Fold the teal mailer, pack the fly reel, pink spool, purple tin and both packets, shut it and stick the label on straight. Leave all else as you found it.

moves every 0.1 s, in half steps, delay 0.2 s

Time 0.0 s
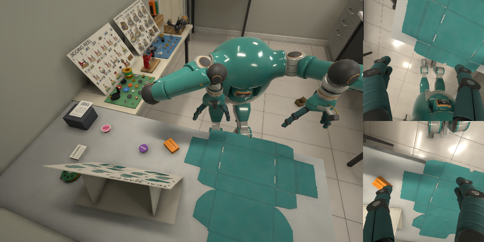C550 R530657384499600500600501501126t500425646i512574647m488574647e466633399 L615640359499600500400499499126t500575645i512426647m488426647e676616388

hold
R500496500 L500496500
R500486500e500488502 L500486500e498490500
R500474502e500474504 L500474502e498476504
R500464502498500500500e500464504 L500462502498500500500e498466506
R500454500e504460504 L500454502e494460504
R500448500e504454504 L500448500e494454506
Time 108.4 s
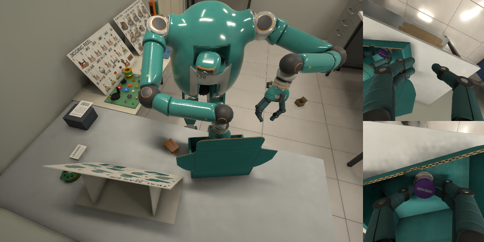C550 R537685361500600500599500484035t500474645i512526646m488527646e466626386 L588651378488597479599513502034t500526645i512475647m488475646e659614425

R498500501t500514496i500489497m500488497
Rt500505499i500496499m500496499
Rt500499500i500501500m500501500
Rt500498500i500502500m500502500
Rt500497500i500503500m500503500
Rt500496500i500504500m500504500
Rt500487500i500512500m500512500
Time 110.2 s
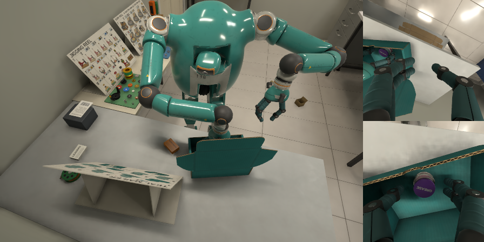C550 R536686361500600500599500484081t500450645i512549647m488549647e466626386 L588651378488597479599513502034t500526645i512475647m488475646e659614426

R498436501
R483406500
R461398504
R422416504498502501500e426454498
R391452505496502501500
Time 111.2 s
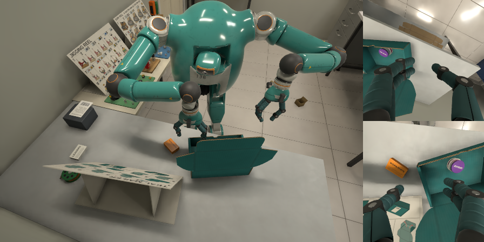C550 R503660362500600496598499482081t500450645i512549647m488549647e437613390 L588651378488597479599513502034t500526645i512475647m488475646e659614426

R368490507497502503500
R365490506496502501500
R365492506496502501500
R370496506496502501500
R369502504496504501500
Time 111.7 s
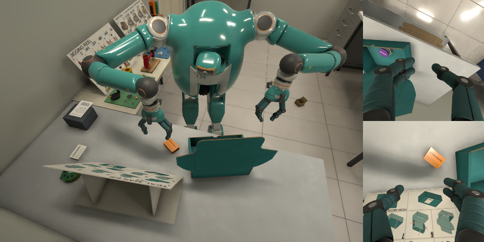C550 R467657364499600492598499479081t500450645i512549647m488549647e409605410 L588651378488597479599513502034t500526645i512475647m488475646e659614426

R367510505
R367516505496502501500
R370518506496502501500
R367518505496502501500
R369520504494502502500
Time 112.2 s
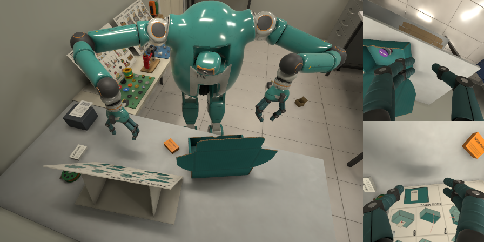C550 R431659365498599489597499477081t500450645i512549647m488549647e395593434 L588651378488597479599513502034t500526645i512475647m488475646e659614426

R370520506494504502500
R368520507496504501500
R367520505496502501500
R370522506496502501500
R374520507494502502500e497508497
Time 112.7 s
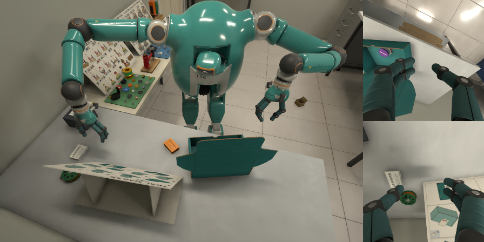C550 R396665367498599486597499475081t500450645i512549647m488549647e393583446 L588651378488597479599513502034t500526645i512475647m488475646e659614426

R403516504
R437508502
R469504503499502503500
hold
R500500500
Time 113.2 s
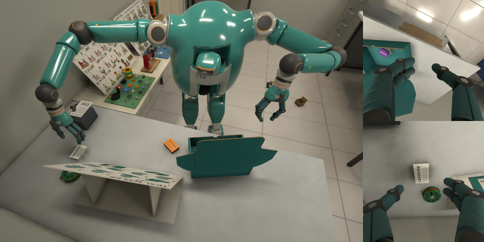C550 R370669368497599483596498473081t500450645i512549647m488549647e392586446 L588651378488597479599513502034t500526645i512475647m488475646e659614425

hold
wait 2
R502500499
hold
R501500497
hold
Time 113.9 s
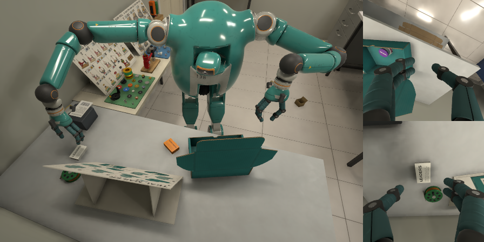C550 R370669368496598483596499473081t500450645i512549647m488549647e392586446 L588651378488597479599513502034t500526645i512475647m488475646e659614425

R500500500
hold
R499510498t500507500i500495500m500495500
R498526494
R496544491i500495500m500495500
R495556487t500502500i500495500m500495500
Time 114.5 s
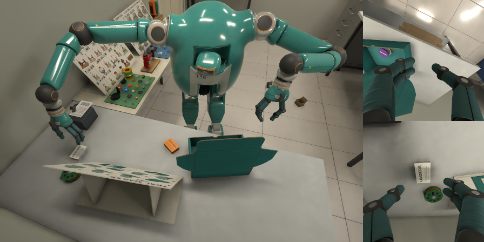C550 R370670368496598483596499473077t500453645i512547647m488547647e392587445 L588651378488597479599513502034t500526645i512475647m488475646e659614425

R497562486i500499500m500499500
R496564491t500505500i500496500m500496500
R498558494t500500501i500499500m500499500
R499548496t500504500i500496500m500496500
R499538496500500500500t500499500i500499500m500499500
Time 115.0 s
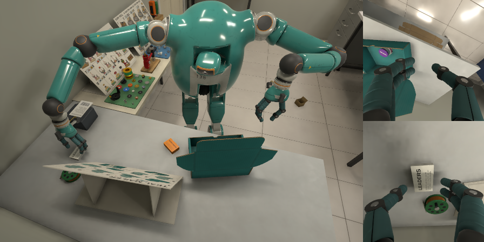C550 R369686365496598483596499473066t500459645i512542647m488542647e393598441 L588651378488597479599513502034t500526645i512475647m488475646e659614425

R499524498
R499512498i500501500
R500506500
hold
hold
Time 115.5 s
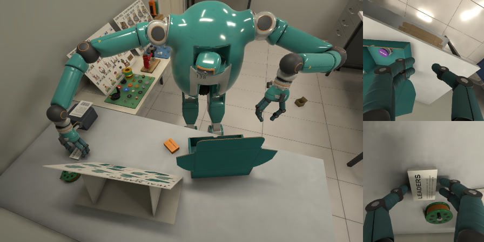C550 R369692364497598483596499473065t500458646i512540646m488540647e394605439 L588651378488597479599513502034t500526645i512475647m488475646e659614425

R500498500t500504500i500496501m500496500
R500492500t500505500i500495501m500495500
Rt500505500m500495500
Rt500505500i500495500m500495500
Rt500505500i500495500m500495500
Rt500505500i500495500m500495500
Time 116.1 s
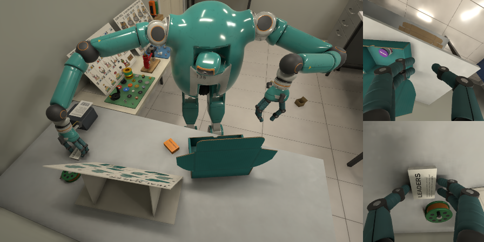C550 R369691364496598483596499473056t500463646i512536647m488536647e394604439 L588651378488597479599513502034t500526645i512475647m488475646e659614425

Rt500505500i500495500m500495500
Rt500502500i500494500m500495500
Rt500504499i500497499m500498499
Rt500512497i500492498m500492498
Rt500520495i500487497m500488497
R500496500t500521494i500485496m500485497
R500482500i500484496m500484497
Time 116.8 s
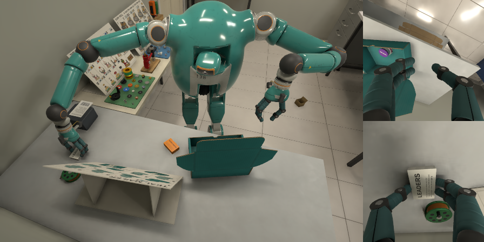C550 R369691364496598483596499473046t500467645i512531647m488531646e394604439 L588651378488597479599513502034t500526645i512475647m488475646e659614425

R500464500t500520494i500483496m500484496
R500436500
R501414502
R500406500e498440511
R501422502
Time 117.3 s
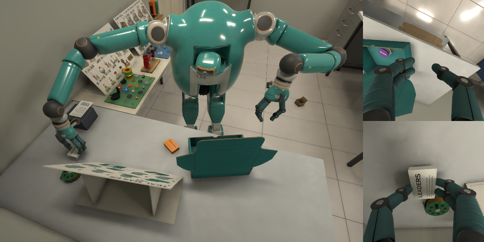C550 R369684364496598483596499473044t500469645i512530647m488530646e393599440 L588651378488597479599513502034t500526645i512475647m488475646e659614425

R500452500
hold
hold
hold
hold
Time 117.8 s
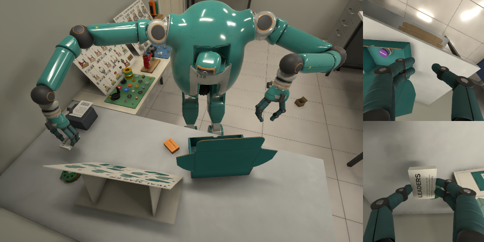C550 R369668364496598483596499473043t500469645i512530647m488530646e393589443 L588652378488597479599513502034t500526645i512475647m488475646e659614426

hold
R533490498500490500500
R570478497500480500500
R603468495500472500500
R622464495500468500500
R633462495500466500500
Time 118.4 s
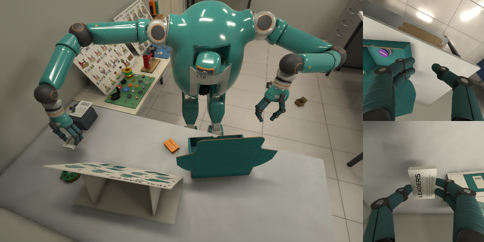C550 R376665364497598483598499480043t500469645i512530647m488530646e393586444 L588651378488597479599513502034t500526645i512475647m488475646e659614426

R631462496502466499500
R633460495502464499500
R631460496501464497500
R633460495499464498500
R630462494500466500500e510528452
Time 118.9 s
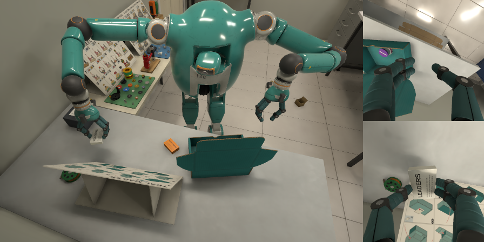C550 R410655362502598483599500511043t500469645i512530647m488530646e393582444 L588651378488597479599513502034t500526645i512475647m488475646e659614426

R632462493502466499500e517532436
R633464495502464499500
R635472494499464498500
R635486494499464498500
R635500494502464499500
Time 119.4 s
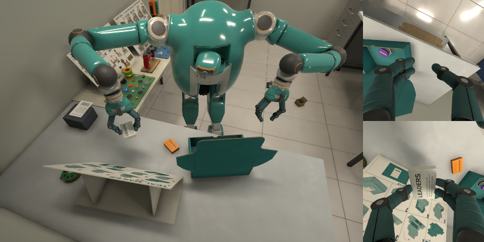C550 R446644361508599485590500543043t500469645i512530647m488530646e397590430 L588651378488597479599513502034t500526645i512475647m488475646e659614426

R635516494502464499500
R636526494499464498500
R635532494499466498500
R635532494500466500500
R635534494500464500500
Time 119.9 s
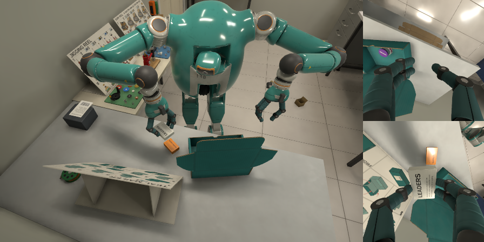C550 R483646359513598488571499571043t500469645i512530647m488530646e413602405 L588652378488597479599513502034t500526645i512475647m488475646e659614426

R635532494499464498500
R632532493499466498500
R635532494499464498500
R632534493499464498500
R627546491499468498500
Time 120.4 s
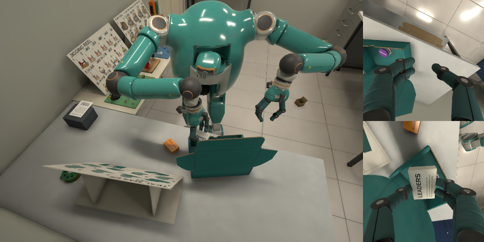C550 R519654358516599494544499590043t500469645i512530647m488530646e441611388 L588651378488597479599513502034t500526645i512475647m488475646e659614426

R615562489499472498500
R582588484497478499500
R545606479497488499500
R516604479
R502584482
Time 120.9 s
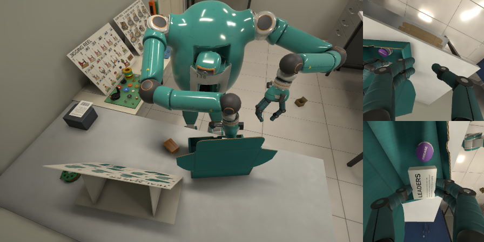C550 R551670356517598498517499599043t500469645i512530647m488530646e471617383 L588651378488597479599513502034t500526645i512475647m488475646e659614426

R498560488
R499536492500500500500
R499516496
hold
hold
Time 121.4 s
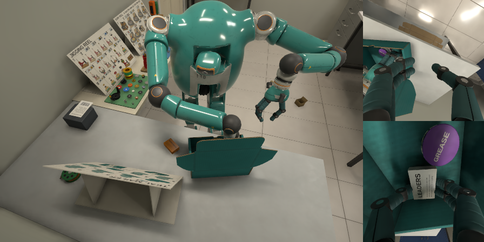C550 R553689352517598499515499599043t500469645i512530647m488530646e476625386 L588651378488597479599513502034t500526645i512475647m488475646e659614426

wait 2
Rt500510498i500491499m500492499
Rt500499500i500499500m500499500
Rt500498500i500501500m500501500
Rt500498500i500503500m500503500
Rt500498500i500504500m500504500
Rt500493500i500508500m500508500
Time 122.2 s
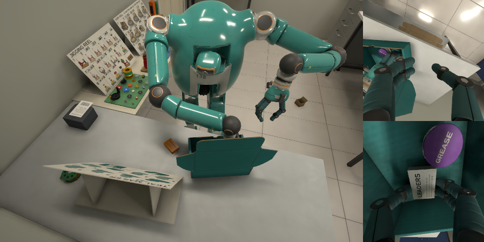C550 R553690352517598499515499599047t500467646i512531647m488531647e476625386 L588651378488597479599513502034t500526645i512475647m488475646e659614426

Rt500486500i500514500m500514500
Rm500512500
hold
hold
hold
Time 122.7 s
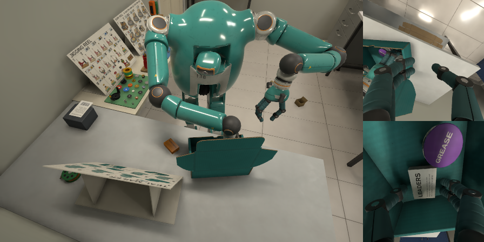C550 R553690352517598499515499599071t500455646i512544647m488543647e476625386 L588651378488597479599513502034t500526645i512475647m488475646e659614426

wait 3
R500498500
hold
R499484503
R499458509e488476490
R496424517
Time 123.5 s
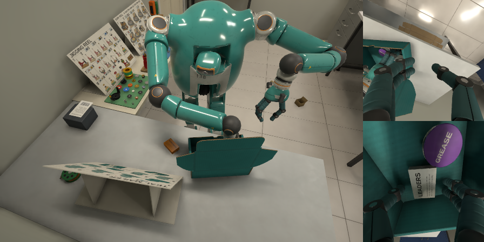C550 R553689352517598499515499599077t500453645i512547647m488546647e476625386 L588651378488597479599513502034t500526645i512475647m488475646e659614426

R490396525501502502500
R470390528501510502500
R437404530503520503500
R404434530505528507500
R383458525505534509500
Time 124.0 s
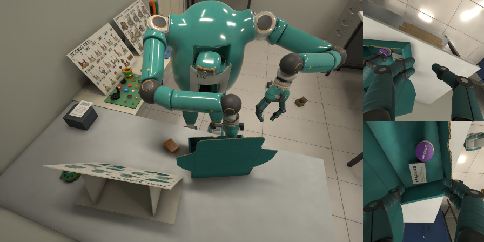C550 R548666357517599497520500598077t500453645i512547647m488546647e469616383 L588651378488597479599513502034t500526645i512475647m488475646e659614426

R376480523505538509500
R374496524508538510500
R374512524508538510500
R375526521505538509500
R380538522505536509500
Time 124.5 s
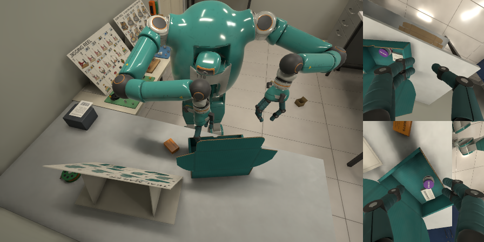C550 R517658364509600497550498586077t500453645i512547647m488546647e444612387 L588651378488597479599513502034t500526645i512475647m488475646e659614426

R383542523505536509500
R400538518505530509500
R430528512502522506500e454492537
R460516507501512504500
hold
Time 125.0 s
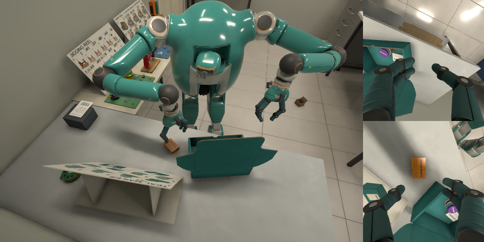C550 R487668369501600500575499566077t500453645i512547647m488546647e420613401 L588651378488597479599513502034t500526645i512475647m488475646e659614426

R498502501
R500500500
hold
hold
R498520501t500505500i500497500m500496500
R497542503i500496500m500495500
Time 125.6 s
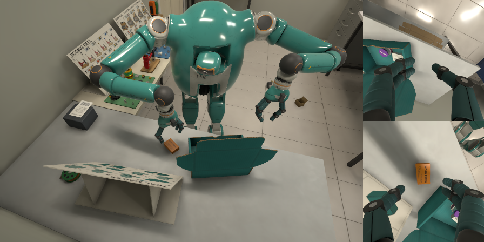C550 R484669370500600500577500564077t500453645i512547647m488546647e417612404 L588651378488597479599513502034t500526645i512475647m488475646e659614426

R497560503t500505500
R496568501t500505500i500496500m500495500
R498568501t500504500i500496500m500495500
R500560500t500505500i500495500m500495500
R500544500t500505500i500495500m500495500
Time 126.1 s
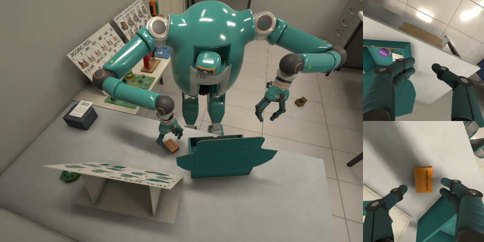C550 R483683371500600500577500564066t500459646i512542647m488541647e417618406 L588651378488597479599513502034t500526645i512475647m488475646e659614426

R500528500t500505500i500495500m500495500
R498514501t500505500i500495500m500495500
Rt500505500i500495500m500495500
Rt500505500i500494500m500495500
Rt500505500i500494500m500495500
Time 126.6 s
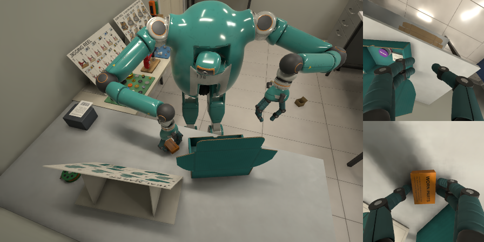C550 R483691371500600500577500564052t500466646i512536647m488534647e418623407 L588651378488597479599513502034t500526645i512475647m488475646e659614425

Rt500505500i500494500m500495500
Rt500505500i500494500m500495500
Rt500501500i500499500m500499500
Rt500508498i500494498m500494498
Rt500515495i500488497m500488497
Rt500521492i500484495m500484495
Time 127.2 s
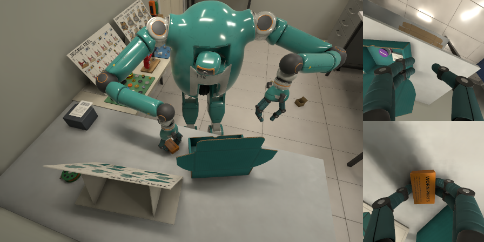C550 R483691371500600500577500564042t500470646i512530647m488530647e418623407 L588651378488597479599513502034t500526645i512475647m488475646e659614426

Rt500520493m500485496
R500496500t500520494i500484496m500484496
R500484500t500519494
R502464499
R500436500
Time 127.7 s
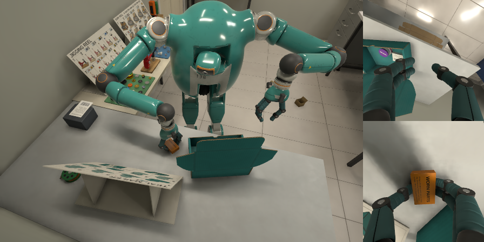C550 R483691371500600500577500564039t500473645i512528647m488528646e418623407 L588651378488597479599513502034t500526645i512475647m488475646e659614426

R500414500
R501410502
R501420502
R500452500
hold
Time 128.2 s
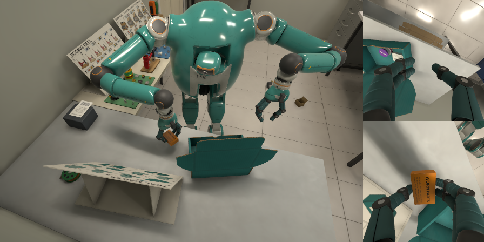C550 R483672371500600500577500564039t500472645i512528647m488528646e416614405 L588651378488597479599513502034t500526645i512475647m488475646e659614426

hold
R500500500
R504496500500498500500
R526480495500492500500
R553460488500484500500
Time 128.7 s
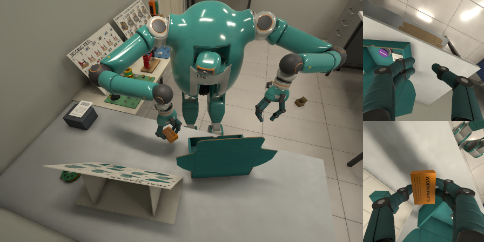C550 R483668371500600500577500564039t500472645i512528647m488528646e416611405 L588652378488597479599513502034t500526645i512475647m488475646e659614425

R579438483500476500500
R597424480500472500500
R607420479500468500500e592446433
R610430480500468500500e597438440
R616460478500466500500e608464451
